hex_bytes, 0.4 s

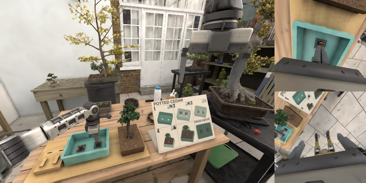R 188 83 279, 0 100 0, 93 0 -37, 110. L -236 493 455, 0 100 0, 26 0 -97, 1. Base. Camera 569, 0 39 92, 100 0 0

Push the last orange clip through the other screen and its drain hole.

80080080080080080000080280781D800800800FEC800800800
